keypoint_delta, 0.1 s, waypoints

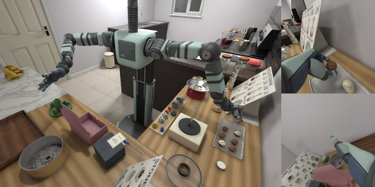R -403 334 564, 69 11 -72, -73 10 -68, 24, tips 47 87 62, 22 119 83, 4 128 86, -15 121 82. L 606 574 539, 41 78 -47, -76 1 -65, 18, tips 13 -18 104, 12 -60 106, 5 -36 59, -8 -34 52. Base. Camera 651, 1 58 81, 100 -2 0

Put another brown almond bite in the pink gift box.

R500500500503500504497501498t500499501i500502497m500500500r500500500 L444437469486501499470500472t500494499i501506499m500500500r500500499 B500500500
